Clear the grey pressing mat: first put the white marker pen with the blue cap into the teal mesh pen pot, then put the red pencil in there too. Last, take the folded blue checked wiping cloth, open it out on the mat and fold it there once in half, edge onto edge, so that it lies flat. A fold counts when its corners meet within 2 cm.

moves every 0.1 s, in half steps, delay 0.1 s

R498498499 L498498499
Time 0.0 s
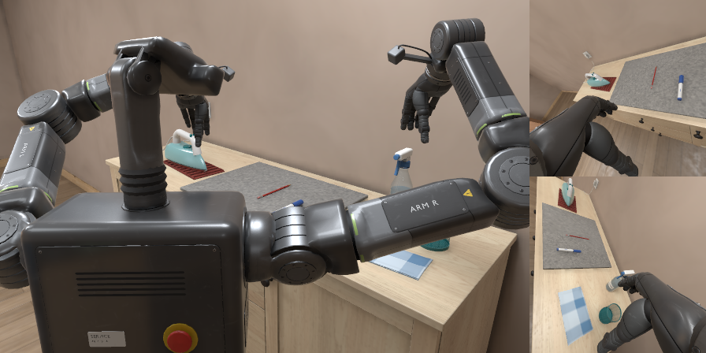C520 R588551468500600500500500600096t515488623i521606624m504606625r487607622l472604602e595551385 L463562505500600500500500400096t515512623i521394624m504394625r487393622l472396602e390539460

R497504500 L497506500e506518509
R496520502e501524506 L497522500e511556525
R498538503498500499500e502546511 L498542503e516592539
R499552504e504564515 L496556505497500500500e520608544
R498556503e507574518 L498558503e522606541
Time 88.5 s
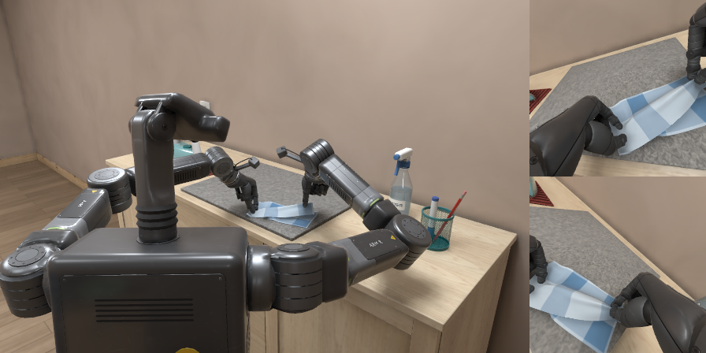C520 R535621529481598508534499594000t515541625i518552626m506545563r490543556l478542551e580608446 L494631540524597491468499405001t515465625i516440627m506457574r490460566l478461559e408588477

Lt500495500
Lt500495500
Lt500494500
Lt500495500
Lt500495500
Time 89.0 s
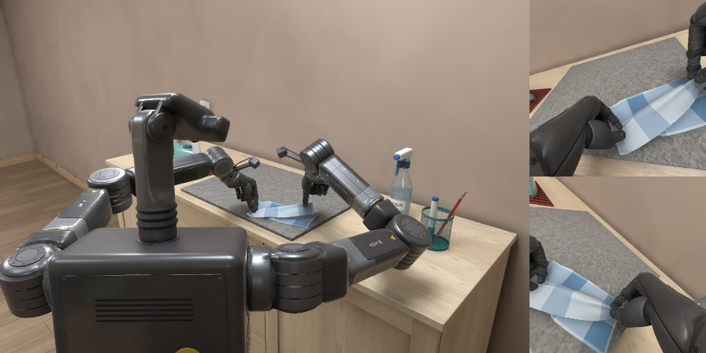C520 R535621529481598508534499594000t515541625i518552626m506545563r490543556l478542551e580608446 L494631540524597491468499405000t515457625i516441626m506457574r490460566l478461559e408588477

L498502496t500497498i500505498r500499499
Lt501492497i502511497m500500497r500500497l501500498
Lt501490496i502513496
Lm500500497r500500497l501499497
Lm500500497r500500497
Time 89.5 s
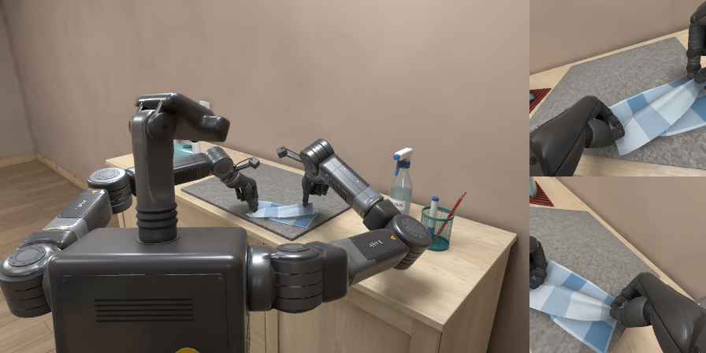C520 R535621529481598508534499594000t515541625i518552626m506545563r490543556l478542551e580608446 L494631540524597491468499405000t515453624i516444625m506456571r490460564l479461557e408588477

Lm500500497r500500497l501500498
Lm500500497r500500497l500500498
Lm500500497r500500497l500500498
Lm500500497l500500498
L497496498500500500500m500500497r500499497l500499498
L500494497m500500497l500499498
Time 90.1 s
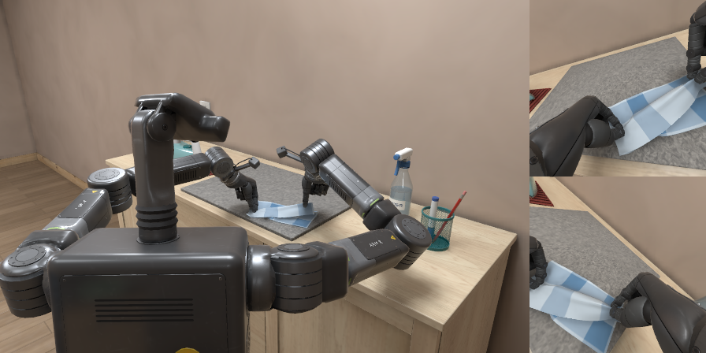C520 R535621529481598508534499594000t515541625i518552626m506545563r490543556l478542551e580608446 L494631540524597491468499405000t515453624i516444625m506456567r490460559l479460554e408588477

L500490497m500500497
L500476500m500499498r500499499l500499499
L499464502m500499498l500499499
L500456503r500499499
L500458503r499499499
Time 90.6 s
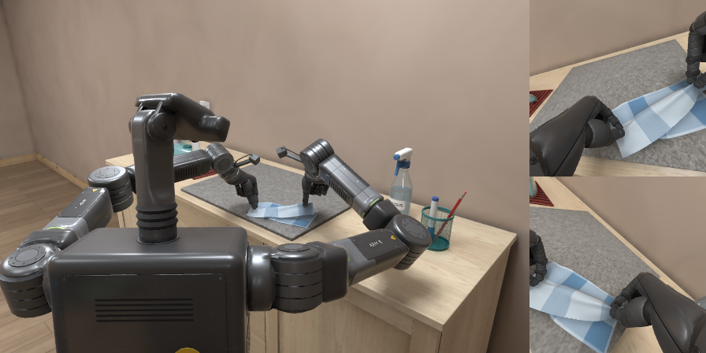C520 R535621529481598508534499594000t515541625i518552626m506545563r490543556l478542551e580608446 L494628540524597491468499405000t515454624i516444625m507456564r490459557l478459552e409586477

L500466503499500502500r499499499
L500478500t501492496r499498499
L500488497
L497494498t500496498i501507498m500500499r500499499l500500499
Lt500498499i500503499m500500501r500500501l501501501
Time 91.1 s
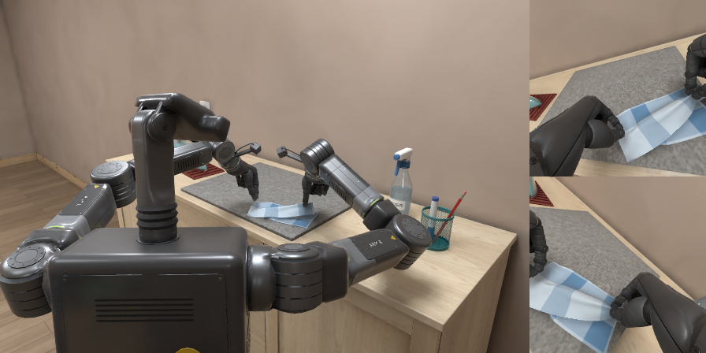C520 R535621529481598508534499594000t515541625i518552626m506545563r490543556l478542551e580608446 L495621541523597490468498405000t515454624i516444625m507455563r489457556l478458551e411583476

Lt500498499m500501503r500501503l501501502
Li501503499m500501504l501501503
Lm500501504r500501503
Lt501498499m500500502
L498500496501498498500t500502500i500499500m500500502r500500502l500500502
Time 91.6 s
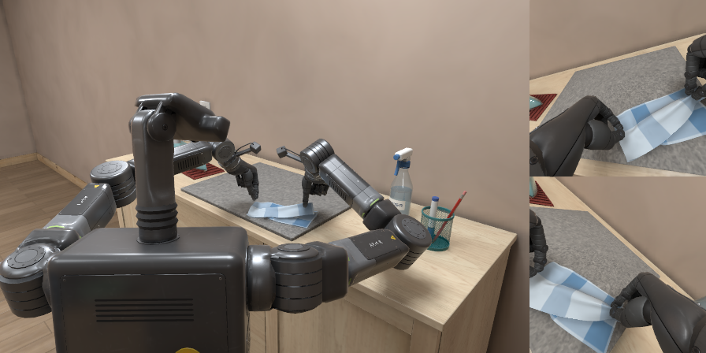C520 R535621529481598508534499594000t515541625i518552626m506545563r490543556l478542551e580608446 L495620541523597490468498405000t515456624i517444625m507456566r490458559l478459553e411583476

L496504495503498500500t500510500i499494500m500500502r500502503
L495508494504496498500t500515500i499491500m500502505r500502504l501502504
L496508492504494498500i498491500r500500502
L496510492505492496500m500501504r500500502
L496510492507494498500r500500502l500500502
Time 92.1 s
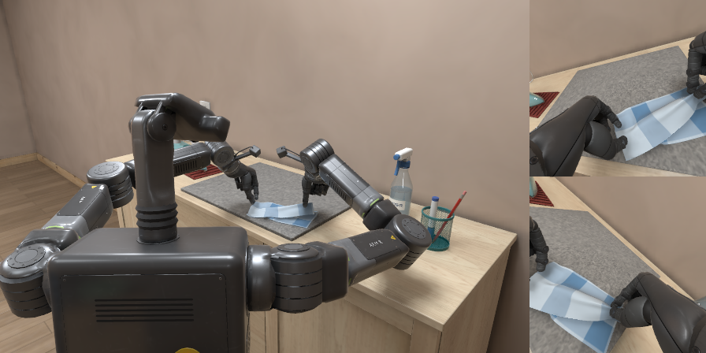C520 R535621529481598508534499594000t515541625i518552626m506545563r490543556l478542551e580608446 L494622541525597493471500404006t515469624i516437625m507458571r490460563l479461557e409584476

L493510492506494499500r500500502
L493510492506494499500m499499501r500500502
L496510492504494498500l500500501e493496500
L495512494504494498500m500499501
L496512495
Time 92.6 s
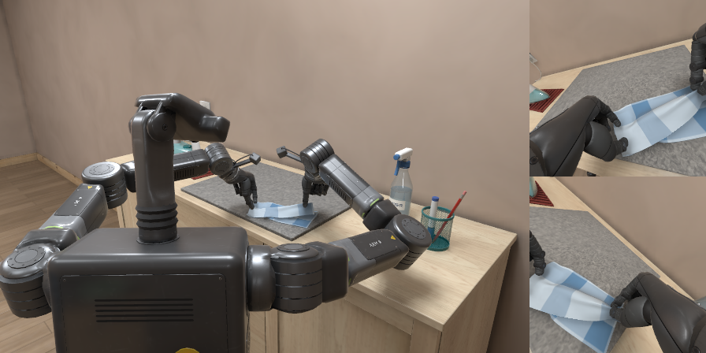C520 R535621529481598508534499594000t515541625i518552626m506545563r490543556l478542551e580608446 L493626539527596499477506403011t515472624i515434625m506457574r490460566l478461559e405584476

L496518495503498500500
L498520496
L498520499
L498516499
L498512499
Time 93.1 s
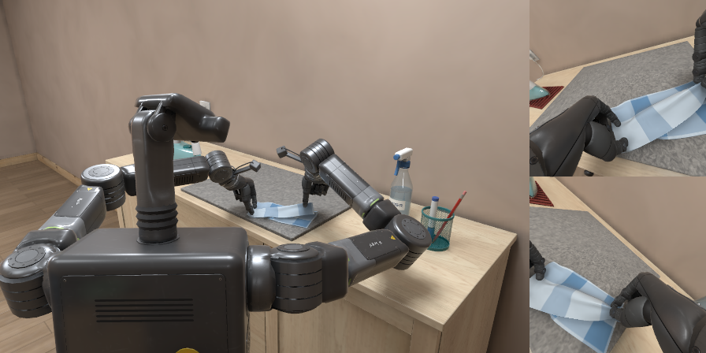C520 R535621529481598508534499594000t515541625i518552626m506545563r490543556l478542551e580608446 L493630539527596501478507403012t515472624i515434625m507457574r490460566l478461560e404586477

hold
Lt500496499i501504499m500500499r500500499l501500499
Lt500492498i501509498m500500497r500500497l501500497
Lt500491498
Li501506499m500500497r500500497
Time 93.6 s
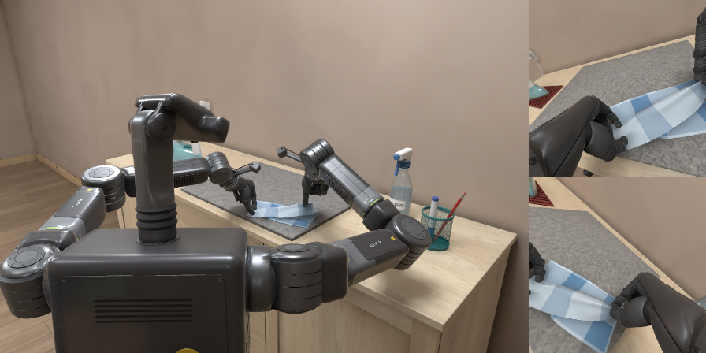C520 R535621529481598508534499594000t515541625i518552626m506545563r490543556l478542551e580608446 L493631539527596501478507403008t516470623i516437624m507457573r490460565l479461559e404586477

L497502498t500495499i501503499m500500497r500500497l501499497
Lm500500497
Lt499500500m500500497r500500497
Lt499502501i499498501m500500497r500499497l500500498
Lr500499498l500499498
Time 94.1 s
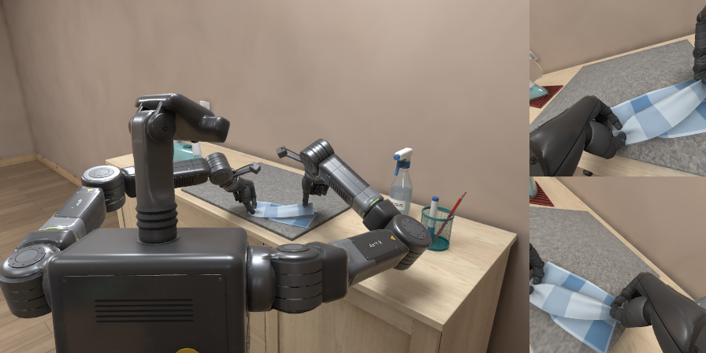C520 R535621529481598508534499594000t515541625i518552626m506545563r490543556l478542551e580608446 L493632539527596501478507403000t516462622i517443623m507457568r490460560l479460554e404587477

Lt500498500i500502500m500499498
Lt499497500i500504499m500499498r500499498l500499499
Lm500499498l500499499
Lt499497499i500503499m500499498l500499498
Lt499497499i500503499r499499499
Lr499499499
hold
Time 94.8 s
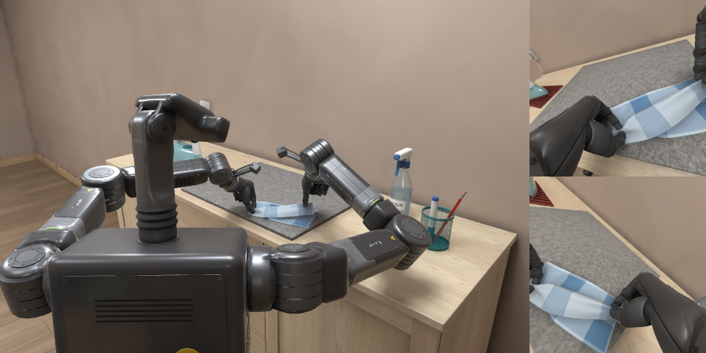C520 R535621529481598508534499594000t515541625i518552626m506545563r490543556l478542551e580608446 L493632539527596501478507403000t516461622i516445623m507455563r490458556l478458551e404587477

L498498499r500499499
L498492499m500500499
L500484500
L502468501500500500500
L500458503
L500452503
L500456503
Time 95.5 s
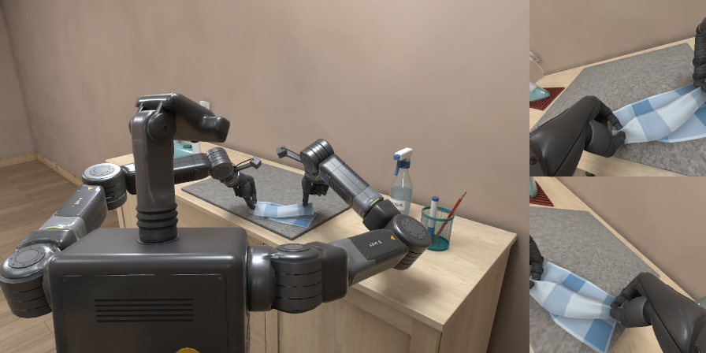C520 R535621529481598508534499594000t515541625i518552626m506545563r490543556l478542551e580608446 L493628540527596501478507403000t516460622i517445623m507455562r490457556l478458551e405585477

L502468501
L500480500
L498490499
L497494498500500500500
L497498498
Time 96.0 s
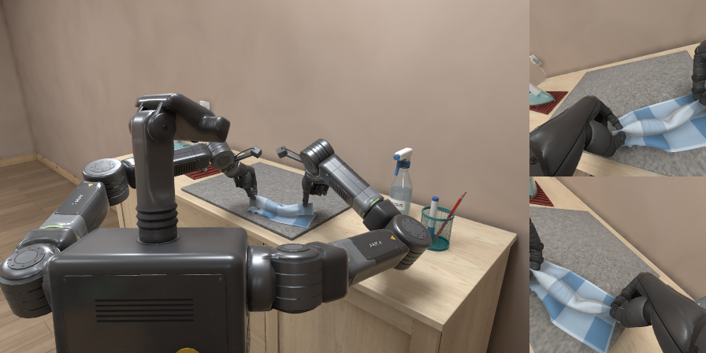C520 R535621529481598508534499594000t515541625i518552626m506545563r490543556l478542551e580608446 L494620541527596501478507403000t516460622i517445623m507455562r490457556l478458551e406582476

hold
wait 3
L497498500
hold
hold
hold
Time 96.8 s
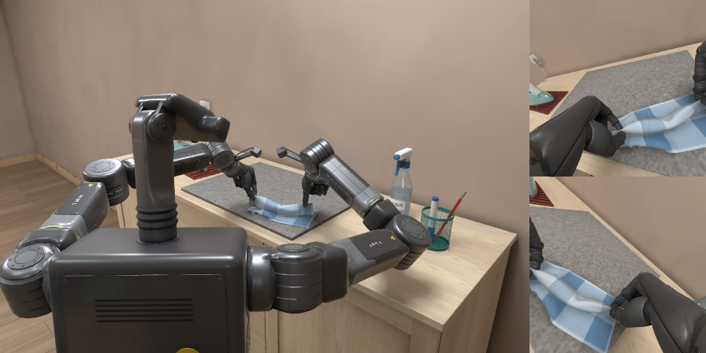C520 R535621529481598508534499594000t515541625i518552626m506545563r490543556l478542551e580608446 L494620541527596501478507403000t516460622i517445623m507455562r490457556l478458551e407582476

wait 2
R498488503503498500500 L497490500
R497478510506494499500 L496478502502498501500e508484496
R498458523508486499500 L493458510504496501500
R498442533511480498500 L494442515504494501500
R498430546514476498500 L491432523507492500500
R496426556517474497500 L491428528511488498500
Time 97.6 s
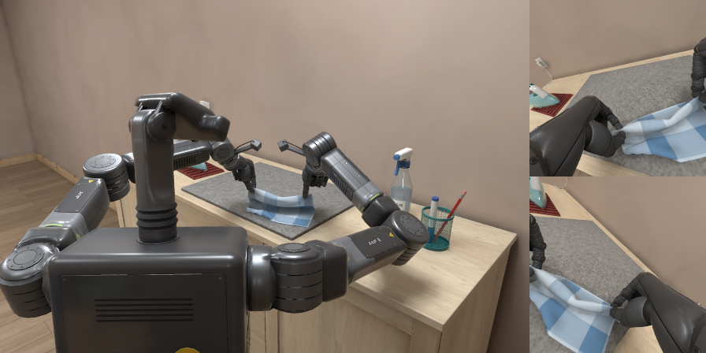C520 R535615533481598511528495596000t515541625i518552626m506545563r490543556l478542551e579606448 L493615543526596503480508402000t516460622i517445623m507455562r490457556l478458551e408578475

R495428568520474497500 L490430535517484497500
R493432574522476497500 L490434540520480497500
R491436580524476495500 L490438545522478497500
R490438585526478495500 L493440547525478496500e534478488
R491440587529478494500 L492442548526478495500e537478487
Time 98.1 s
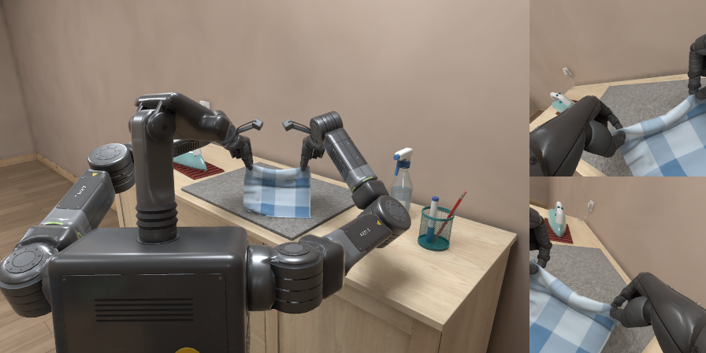C520 R534599549480596521507480598000t515541625i518552626m506545563r490543556l478542551e570600457 L491599552526595517492520402000t516460622i517445623m507455562r490457556l478458551e414572473

R492446586530480492500 L492444548529478494500e537490490
R490450585536484492500 L492452548536482492500
R487462585543490489500 L492464548542486491500e512520504
R484468585549496487500 L491470550548492488500e499534512
R484474583553500485500 L492476548552496486500e497546515
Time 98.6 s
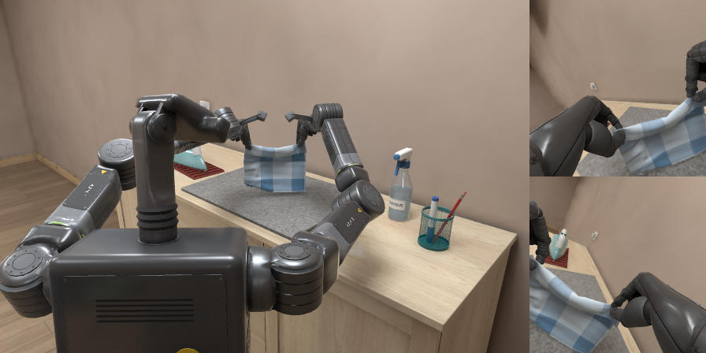C520 R532585574481588544487453587000t515541625i518552626m506545563r490543556l478542551e558595467 L490585568526584548512547413000t516460622i517445623m507455562r490457556l478458551e419570472

R484482575553502485500 L494484545551500488500e502550514
R488482568549502487500 L494486542547500490500e513544509
R491486550537502490500 L496488529536500492500
R493490530525502493500 L497492518524500495500
R495492511
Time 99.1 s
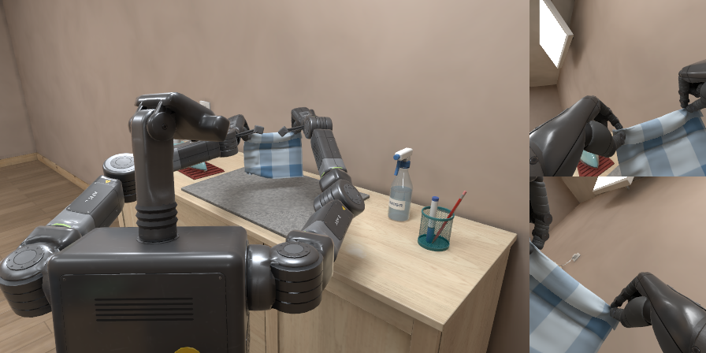C520 R530579593490567574480426565000t515541625i518552626m506545563r490543556l478542551e548596472 L489580580532558575519574435000t516460622i517445623m507455562r490457556l478458551e420579474

R497496500506500499500 L497496500504500498500
hold
hold
hold
hold
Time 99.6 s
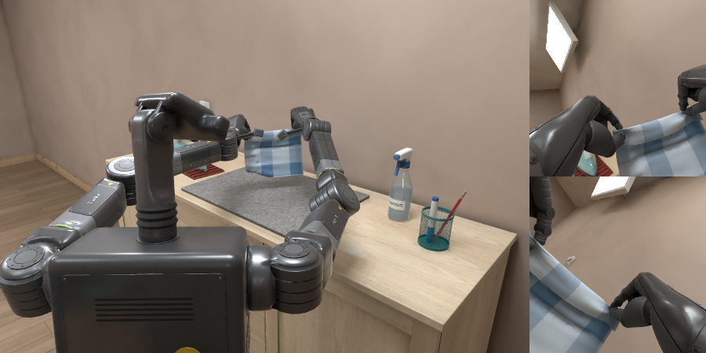C520 R530579596492561579479422559000t515541625i518552626m506545563r490543556l478542551e546596472 L489579582533552579520578441000t516460622i517445623m507455562r490457556l478458551e421581474

L496498495
R493496492 L495498494
hold
hold
R499498494
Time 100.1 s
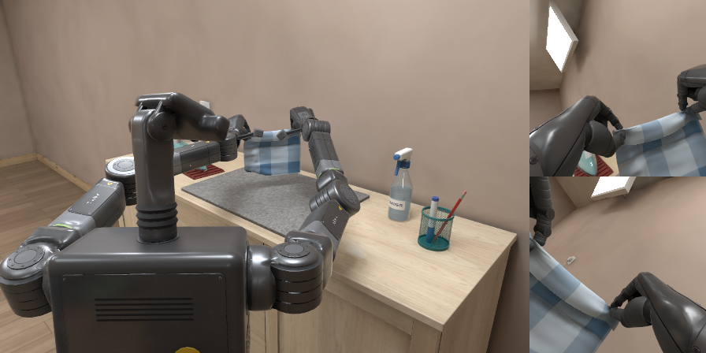C520 R529578596492561579479422558000t515541625i518552626m506545563r490543556l478542551e546597472 L489579581533552579520578441000t516460622i517445623m507455562r490457556l478458551e420581474

hold
hold
hold
hold
hold
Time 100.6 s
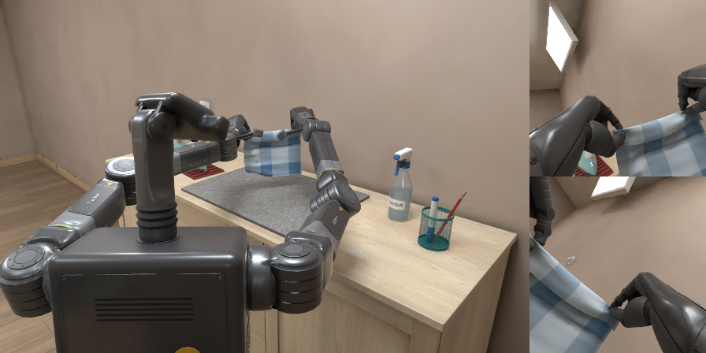C520 R529579596492561579479422559000t515541625i518552626m506545563r490543556l478542551e546597472 L489579581533552579520578441000t516460622i517445623m507455562r490457556l478458551e420581474

hold
hold
hold
hold
hold
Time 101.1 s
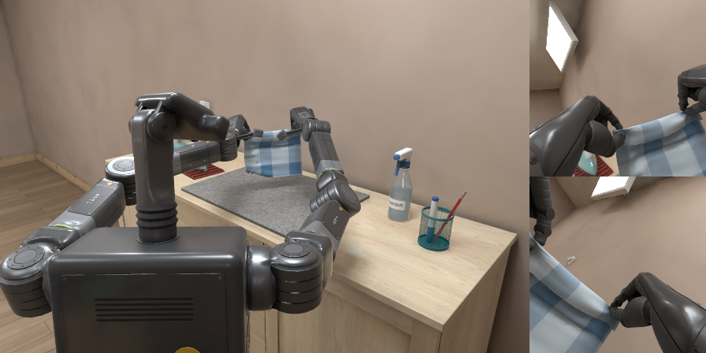C520 R529579596492561579479422559000t515541625i518552626m506545563r490543556l478542551e546597472 L489579581533552579520578441000t516460622i517445623m507455562r490457556l478458551e420581474

hold
hold
hold
R498510496498500499500 L497508498
R497526498497498500500 L497524498497498500500e506528505
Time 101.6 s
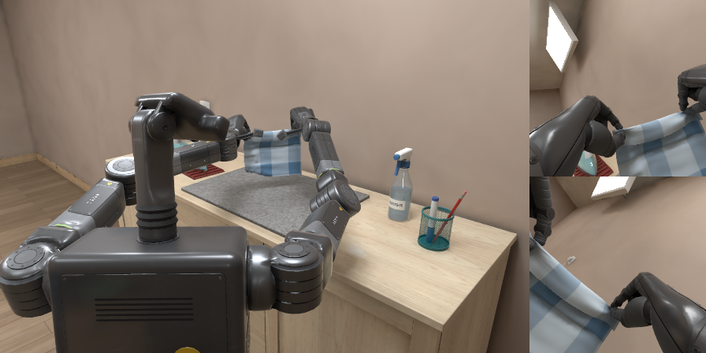C520 R529579596492561579479422559000t515541625i518552626m506545563r490543556l478542551e546597472 L489579581533552579520578441000t516460622i517445623m507455562r490457556l478458551e420581474

R498550499492498501500 L498548499493496500500e509538504
R501566496487496501500 L501564496488494499500e510536503
R507568480479490502500 L507566480480492500500
R514564463470486503500 L514562463472488501500
R519552450464484506500 L519554450465486504500
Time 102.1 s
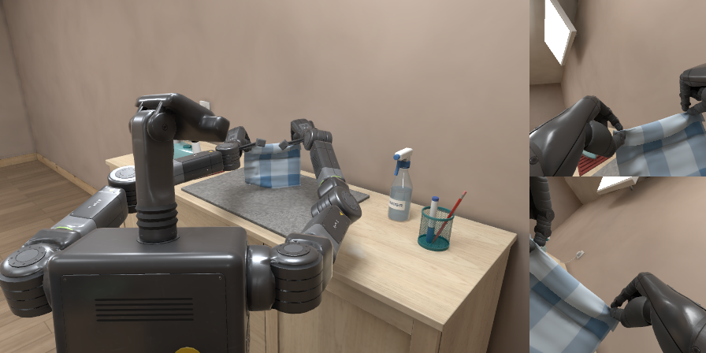C520 R530592595489568572477427565000t515541625i518552626m506545563r490543556l478542551e548602471 L490592581530558576522573435000t516460622i517445623m507455562r490457556l478458551e421587475

R523552442459482505500 L523552442460486503500
R522548439458484504500 L523548438459488502500
R523546438456488502500 L525548436456490500500e532490491
R525544436454492498500e522480491 L525544436455492497500e533488489
R523542435455494497500 L523540435455494497500e530494490
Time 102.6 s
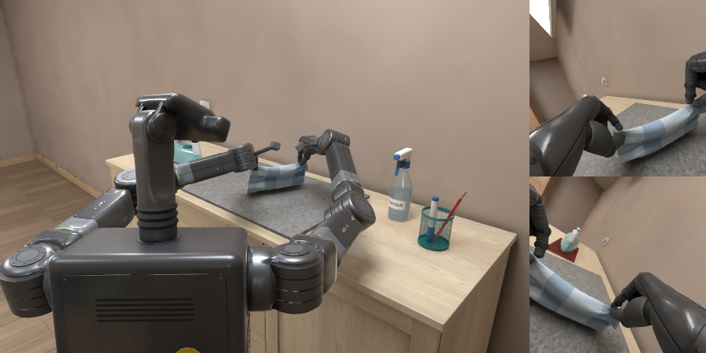C520 R535605583478585547471448580000t515541625i518552626m506545563r490543556l478542551e555603468 L495605568522578558528552419000t516460622i517445623m507455562r490457556l478458551e426587474

R523540435456496495500 L522540437456496495500e529504491
R522538437458496494500 L522540437458496494500e526504492
R523534435457498491500 L522536437457498491500e522500494
R522530437458498489500 L522530437458500489500e516494495
R519524440461500486500 L518524441462500487500e511492495
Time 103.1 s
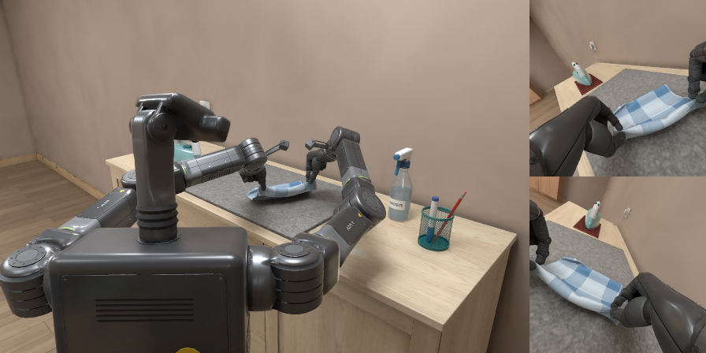C520 R541616566480597512466482592000t515541625i518552626m506545563r490543556l478542551e560599465 L501617551523594526534518408000t516460622i517445623m507455562r490457556l478458551e431586473

R517524446465500484500 L515524446466498485500e504496498
R510524463473498483500 L508524462474498481500e492502504
R501526481483498483500 L501526481483498483500e484510505
R494522498 L496526499
R494524505502500497500 L494526505503500500500
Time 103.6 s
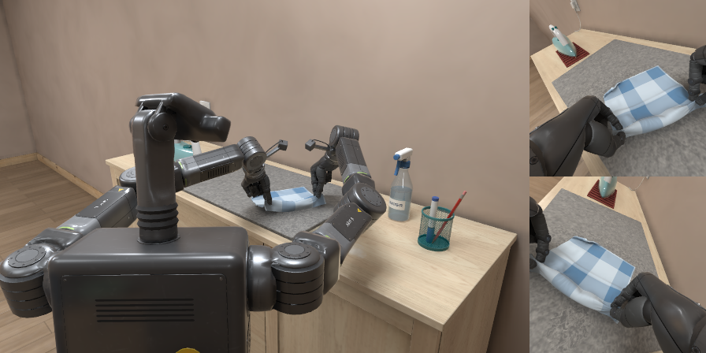C520 R546624553491598483466513593000t515541625i518552626m506545563r490543556l478542551e559596466 L506624538535594500535487407000t515460622i517445623m507455562r490457556l478458551e429585473

R497524508512500511500 L494522508512502511500
R498524506517500520500 L497520508519502519500
R499518504517500520500 L499516504517502520500
R499510502514500515500 L499510502514500515500
R497502500508500509500 L497502500508500509500
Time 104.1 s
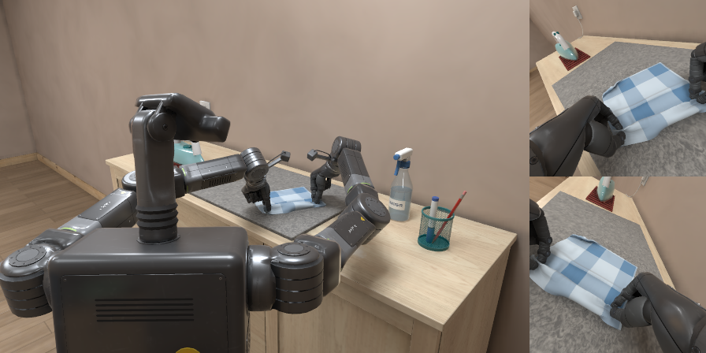C520 R545630555487598489465506594000t515541625i518552626m506545563r490543556l478542551e563603463 L505630541530595506534495406000t515460622i517445623m507455562r490457556l478458551e431588473

hold
R496502499
hold
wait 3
L498500499
hold
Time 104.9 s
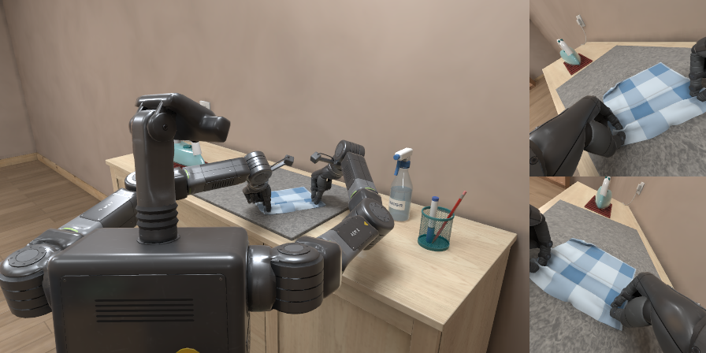C520 R545631555481598494465499594000t515541625i518552626m506545563r490543556l478542551e564605462 L505631541525596510534501406000t515460622i517445623m507455562r490457556l478458551e432588472

hold
hold
R499502494t502513495i501487495m500500501l500500501 L499496494t500499500i500501500m500500501r500500501l500500501
R502502491t501498499i498502499m500499505r500498503l500500503 L500496490t500509502i499491502m499501505r500502503l500500503
R502502487501502498500t501482500i497520501m500501507r500499505l501498506 L501496486499500502500t500520502i499481502m499501509r500501505l501502506
R503502485t500475500i496523500m500499509r500498506l501497507 L500498483t500522502i499479502m499501509r500502505l501503507
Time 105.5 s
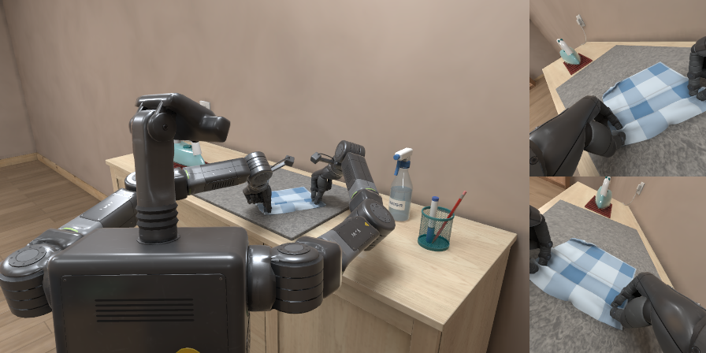C520 R545631555481598494465499594000t514540624i518554626m506544566r490542557l478542552e565605462 L505631540525596510534501406000t516463623i516441624m506456565r490458558l478458552e432588472

R506502485t500473500i497526499m500499507l500499503 L501498481499500502500t499521501r500501504
R506504485500500497500t500479499i498521498r500500502l500500502 L500500483t499516500m500501503r500500502
R505504486t500485498i499514497m500500502r500500502l500500502 L501500486499500502500t499512500m500500502r500500502l500500502
R506502485i500502500r500500502 L501500486t499509500r500500502
R505500486t499498500i501499501r500499503 L502498484t498506500r500501503
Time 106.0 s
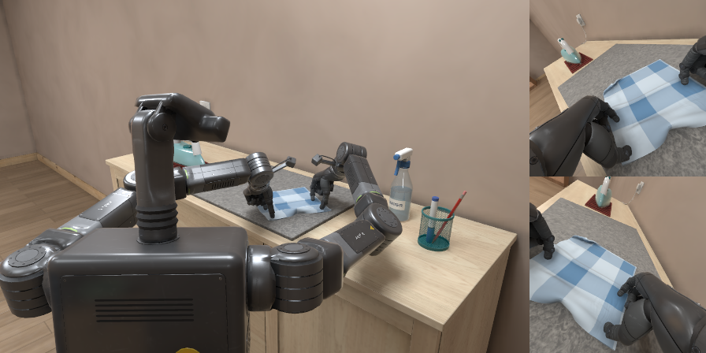C520 R547631552483598495466499594037t516512623i514584624m506543574r490541563l478540558e568607459 L505631537523597509534501406032t516487624i515423625m506457574r490459563l479461559e431587473

R505500486501500498500t499511501i501491501m500500499r500500501l501500500 L501498486500500503500t498504500r500500502
R504500488t500518500i502486500m500500497r500500498l501500497 L499500487t498503500
R504500488t500519499i501485499 L501500488t500496500i500503499
R503502490t500515498i501490499m500500497r500500497 L500500490t500490500i500508499m500500498r500500498l500500498
R502500491t500509499i500494499m500500497r500500497l500500498 L500500490t501488500i501510499m500500497r500500497l501500497
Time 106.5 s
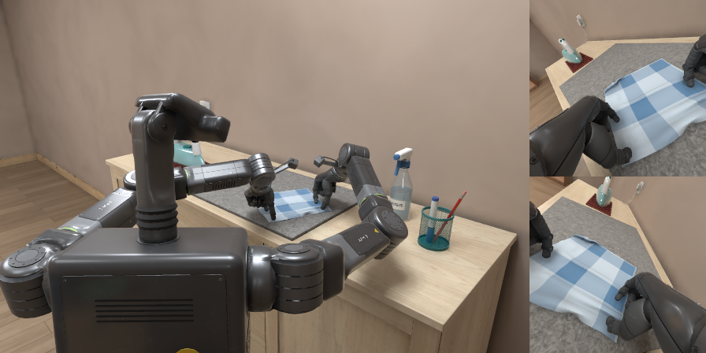C520 R548631549483598495466499594016t516526623i516570625m506544572r490540563l479539557e570608456 L506631534522597509534501406032t515487624i515424625m506456574r490459566l479461560e431587473

R503500492t500504500i500498500m500500497l500500498 L500502490t501489499i501508499m500500497
R504498491500500497500t499500501i499500500m500500497r500500497l500501498 L499500492t499500500i500493501m500500502r500500502l500500501
R503498490t499498502i499502501m500500497r500501498l500501498 L499500492i499491501m500500502r500500502l500500502
R503500490 L499500492t499506501m500500502r500500502
R503500490m500501500r500501501l500500501 L500500490499500502500t498506501m500500501r500500501
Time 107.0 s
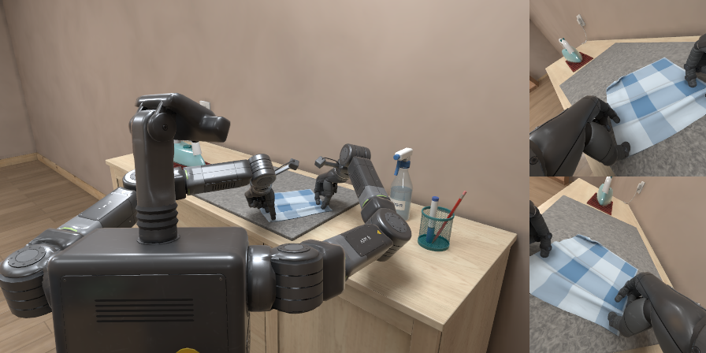C520 R549631548484599495465499594009t516532623i515569625m506544567r490541559l479540554e572608455 L507631532522597509534501406024t516480624i516425625m506456573r490460565l479461559e431587473

R503500490i500499500m500500502r500500502 L500500490t498507501
R504500488m500500503r500500503l500499503 L501500488
R503500490m500499503r500500503 L501502488t498506500
R503500492i500499500m500500503l501499502 L500502490
Rr500500502 Lt498505500
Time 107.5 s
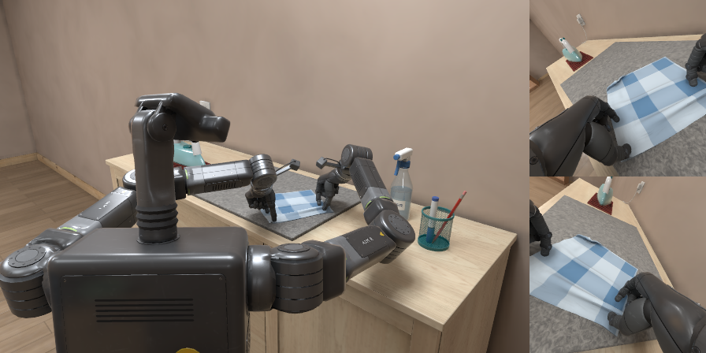C520 R550631546484599495465499594010t516532624i515570625m506543570r490541562l478540556e574609453 L507631530521597509535501406028t516483624i515423625m506457574r490460566l479461559e431587473

R501500496m500500502l500500501 Lt497505500
Rt499497500l500500501
Rr500499501
Rm500500501 L498500496
R500494497l500500501 L498494496
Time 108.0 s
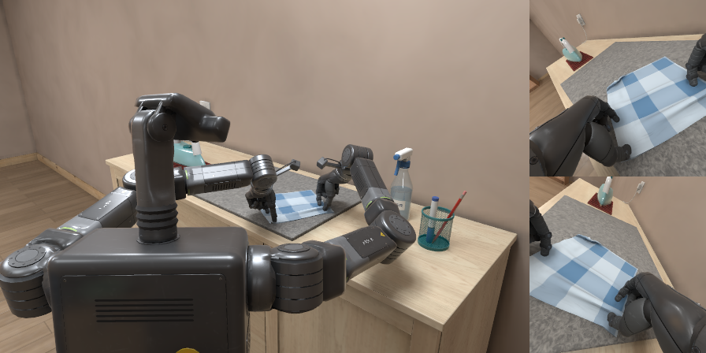C520 R550631546484599495465499594011t516531624i515570625m506543572r491541564l479539558e574609453 L507631530521597509535501406029t516484624i515423625m506457574r490460566l479461559e431587473

R498484499 L498486496t496504500
R499466502 L497468500500500503500
R492450507501500498500t499493501i500501500m500501502r500500502l500500501 L495452506t501498500
R487440521503500500500t500488500i500507500 L490442520503500502500t502496500
R481440536506500502500t500488500i500508500 L486442537506500502500
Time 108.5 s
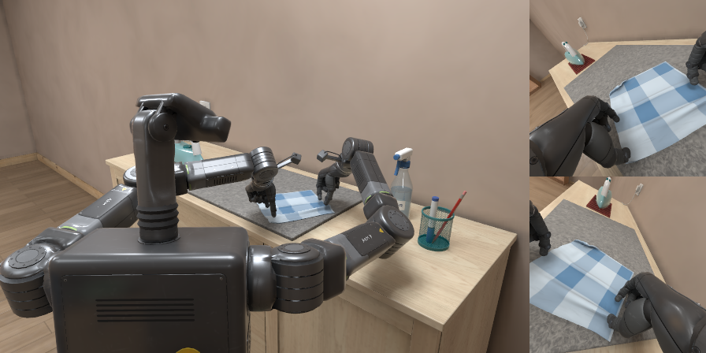C520 R550625547485599496466499594016t515526624i515570625m507543573r491540565l478539559e573606454 L507625531520598509535501406032t513487624i515423625m506457574r490460566l479461559e432584472

R476446549506500505500 L481446550509502502500
R474452553508500506500i500502500 L480452555510502503500t501499500
R478464541506500505500 L484464543509500502500
R485476524506500502500 L488474526
R493486510504500501500 L493486510504500501500
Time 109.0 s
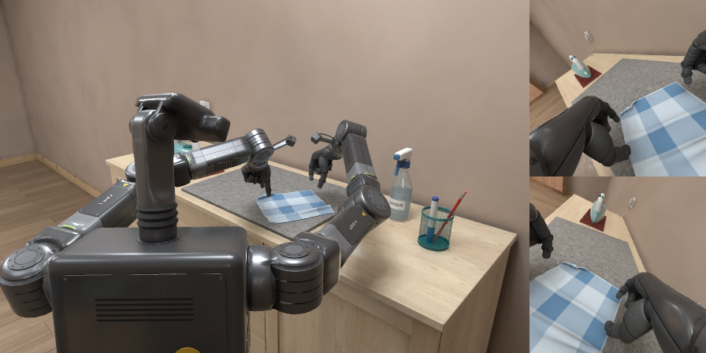C520 R545614558481598500465493594029t515516624i515577625m506544574r491540566l478539560e562597464 L503614542518597514534507406029t515484624i515423625m506457574r490460566l479461559e435580470

L496494502
hold
hold
hold
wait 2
R500498500
